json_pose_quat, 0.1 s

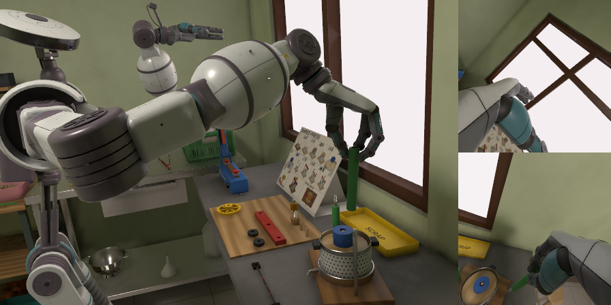R 645 -618 394, -1 -1 -100, 84 -54 -1, 4, tips 23 43 152, 33 61 152, 6 74 155. L 610 95 721, 71 -68 -17, -69 -72 3, 119, tips 21 14 152, 30 -130 154, 6 -130 154. Base. Camera 109 -1245 631, 35 90 -26, 92 -38 -11
{"right": {"position": [0.645, -0.618, 0.394], "rotation": [0.000, 0.878, 0.478, -0.006], "gripper": 0.004, "thumb": [0.023, 0.043, 0.152], "index": [0.033, 0.061, 0.152], "middle": [0.006, 0.074, 0.155]}, "left": {"position": [0.610, 0.095, 0.721], "rotation": [0.249, 0.713, -0.277, 0.593], "gripper": 0.119, "thumb": [0.021, 0.014, 0.152], "index": [0.030, -0.130, 0.154], "middle": [0.006, -0.130, 0.154]}, "base": [0.000, 0.000, 0.000]}

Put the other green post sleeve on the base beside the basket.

{"right": {"position": [0.644, -0.618, 0.394], "gripper": 0.000, "thumb": [0.018, 0.060, 0.146], "index": [0.033, 0.062, 0.152], "middle": [0.007, 0.054, 0.145]}, "left": {"position": [0.610, 0.095, 0.720]}}
